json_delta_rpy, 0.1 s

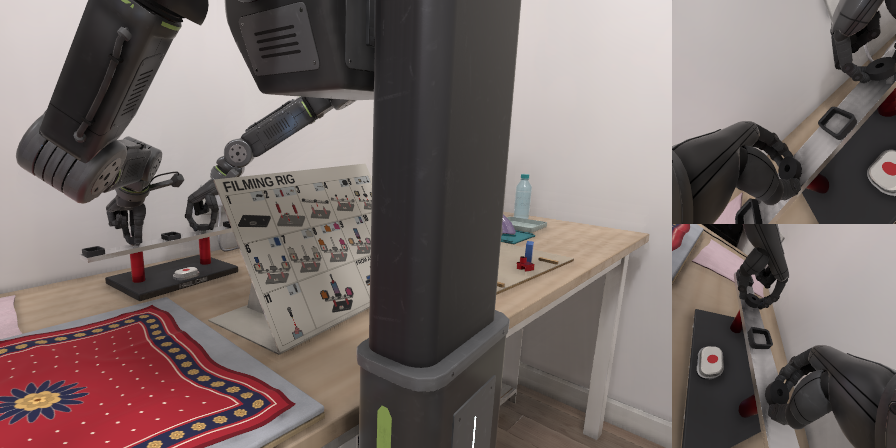R 595 -99 111, -1 -1 -100, 72 70 -1, 20, tips 11 22 104, 20 56 105, 5 54 105, -8 34 52, -17 34 46. L 586 74 113, 0 2 -100, -100 10 0, 22, tips 12 -23 104, 20 -58 106, 5 -56 105, -8 -34 52, -17 -33 47. Base. Camera -362 472 356, 66 -72 -22, -74 -67 1

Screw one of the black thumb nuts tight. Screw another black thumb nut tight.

{"right": {"position": {"x": -0.4, "y": 0.5, "z": 0.5}, "rotation": {"roll": 0.0, "pitch": -0.1, "yaw": -7.9}, "grip": 0.07, "ring": {"ring_x": 0.0, "ring_y": 0.0, "ring_z": -0.9}, "little": {"little_x": -0.2, "little_y": -0.1, "little_z": -1.1}}, "left": {"position": {"x": 0.1, "y": -0.2, "z": -0.5}, "rotation": {"roll": 0.1, "pitch": 0.0, "yaw": -7.9}, "grip": 0.08, "ring": {"ring_x": 0.1, "ring_y": 0.1, "ring_z": -0.9}, "little": {"little_x": -0.4, "little_y": 0.0, "little_z": -0.9}}}
